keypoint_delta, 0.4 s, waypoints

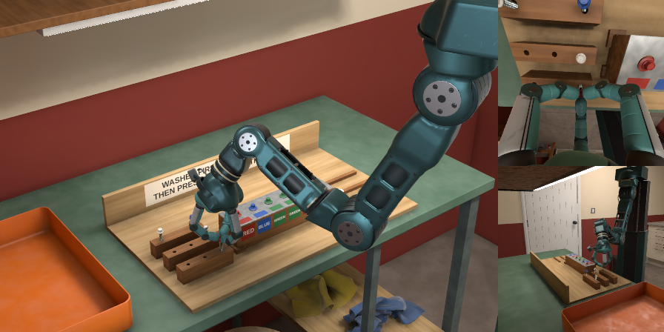R -70 914 1304, 0 100 0, 99 0 17, 8, tips 0 -12 136, 11 6 137, -11 6 137. Base. Camera 987, -1 49 87, 100 1 0

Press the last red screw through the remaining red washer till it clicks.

R500500500508500501492500499t500503498i496497498m504497498 B500500500
